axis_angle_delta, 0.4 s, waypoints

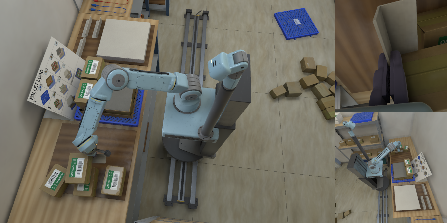R 517 383 141, 0 10 -100, -9 99 10, 2. Base. Camera 109 619 1391, 4 -39 -92, -99 -12 0

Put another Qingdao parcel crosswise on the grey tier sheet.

position: -0.2 -2.7 8.7; rotation: -0.96 -0.26 -0.07 0.8; gripper: 0.0
base: 0.0 0.0 0.0
